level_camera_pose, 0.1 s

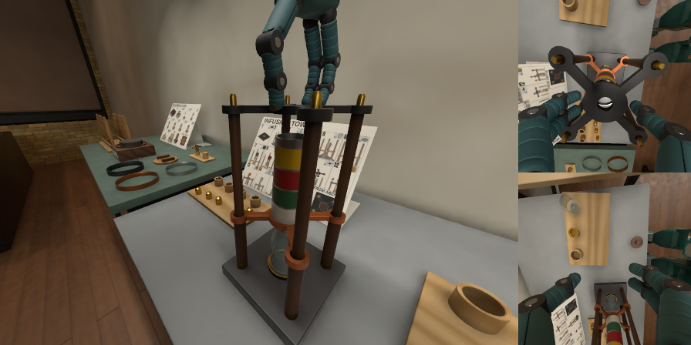R 271 9 52, 1 100 0, -71 1 -70, 68, tips 0 -43 145, 12 42 147, -12 42 146. L 52 -4 248, 0 100 1, -70 1 -71, 69, tips 0 45 145, 12 -41 147, -12 -41 147. Base. Head 43 23. Camera 1073, 0 39 92, 100 0 0
R568502263501600500429501430068t500500500i500500500m500500500 L513499312500600501430501429069t500500500i500500500m500500500 B500500500 E500500

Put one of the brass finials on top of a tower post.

Rt500499500 L513498312500600501430501429077t500503500i500494500m500495500
